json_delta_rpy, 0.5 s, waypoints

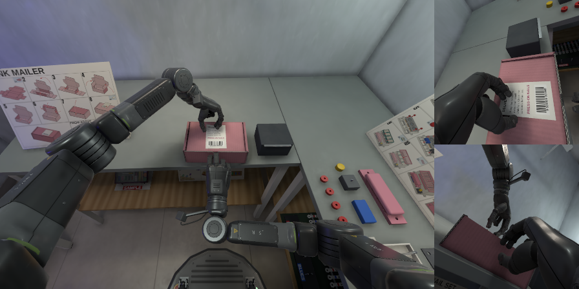R 431 12 839, 88 -2 -47, 47 -2 88, 14, tips 16 34 123, 24 63 125, 6 64 124, -10 40 65, -21 39 58. L 567 25 875, -20 3 -98, -48 87 12, 37, tips 15 -21 125, 24 -72 125, 6 -74 125, -10 -40 66, -21 -39 60. Base. Head 0 50. Camera 82 1 1384, 62 0 -79, 0 -100 0

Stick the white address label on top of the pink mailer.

{"right": {"position": {"x": 16.4, "y": -1.3, "z": -11.8}, "rotation": {"roll": 0.0, "pitch": 0.0, "yaw": -0.1}, "grip": 0.21, "thumb": {"thumb_x": -1.0, "thumb_y": -4.5, "thumb_z": 0.9}, "index": {"index_x": 0.0, "index_y": 1.6, "index_z": 0.0}, "middle": {"middle_x": 0.0, "middle_y": 0.6, "middle_z": 0.9}, "ring": {"ring_x": 0.0, "ring_y": -0.2, "ring_z": 1.0}, "little": {"little_x": -0.1, "little_y": -0.1, "little_z": 1.0}}, "left": {"position": {"x": -11.5, "y": 0.9, "z": -11.3}, "rotation": {"roll": 0.8, "pitch": 1.2, "yaw": -0.1}, "grip": 0.50, "thumb": {"thumb_x": 0.0, "thumb_y": 0.1, "thumb_z": 0.0}, "index": {"index_x": 0.0, "index_y": -0.1, "index_z": 0.0}, "middle": {"middle_x": 0.1, "middle_y": -20.9, "middle_z": 4.0}, "ring": {"ring_x": 0.6, "ring_y": -0.1, "ring_z": 0.2}, "little": {"little_x": 0.4, "little_y": -0.6, "little_z": 0.1}}, "base": {"forward": -0.1, "left": 0.0, "turn_left": 0.0}, "head": {"pan": -0.2, "tilt": -0.1}}
